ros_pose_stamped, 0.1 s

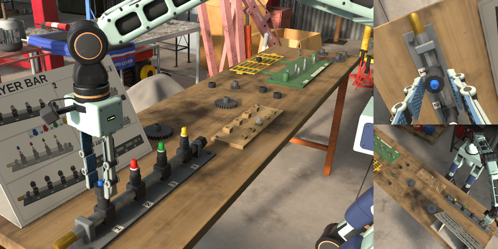R 507 476 109, 0 1 -100, 100 -10 0, 43. Base. Camera 15 924 528, 49 -77 -41, -84 -54 1
pose: {position: {x: 0.5065, y: 0.4764, z: 0.1093}, orientation: {x: -0.741, y: -0.672, z: -0.002, w: 0.003}}
gripper: {position: 0.0430}
base: {forward: 0.0000, left: 0.0000, turn_left: 0.000}

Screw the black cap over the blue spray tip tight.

pose: {position: {x: 0.5058, y: 0.4762, z: 0.1074}, orientation: {x: -0.737, y: -0.676, z: 0.003, w: -0.001}}
gripper: {position: 0.0445}
base: {forward: 0.0000, left: -0.0001, turn_left: 0.000}
